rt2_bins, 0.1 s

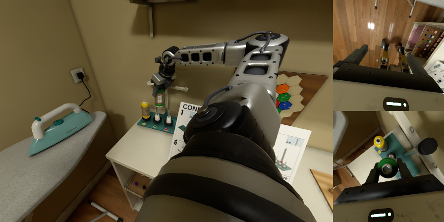R 352 -595 239, 39 -16 -91, -36 -93 0, 47. L 341 146 311, 0 0 -100, 0 -100 0, 110. Base. Head -66 35. Camera 76 -80 536, 33 -74 -58, -91 -41 0

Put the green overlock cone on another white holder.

0 134 125 125 128 128 131 156 128 128 128 128 128 128 0 128 128 128 128 128
